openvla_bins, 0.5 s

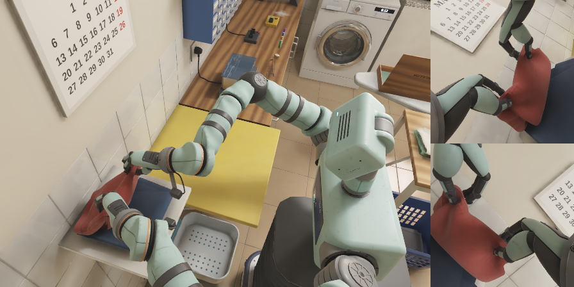R -223 74 776, -56 43 71, -80 -50 -32, 3, tips 11 31 104, 18 45 105, 4 47 107. L -255 161 697, -52 39 76, 51 86 -9, 0, tips 18 -36 103, 18 -52 105, 1 -46 105. Base. Camera 1810, 4 -66 -75

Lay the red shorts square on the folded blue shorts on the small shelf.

136 137 134 126 134 124 0 128 128 128 128 128 128 128 128 128 137 137 134 125 136 125 1 128 128 128 128 128 128 128 128 128 128 128 128
